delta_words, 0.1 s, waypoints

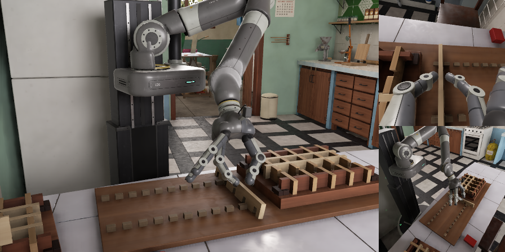R 129 347 803, 11 77 -63, -96 -7 -26, 16, tips 0 -21 176, 30 125 157, 0 18 178, -30 125 157. Base. Camera 415, 0 26 97, 100 0 0

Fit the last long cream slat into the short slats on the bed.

R left 3 down 13 near 2 tipaway 0 close 1t500500500i500500500m500499500r500500500 B501500500
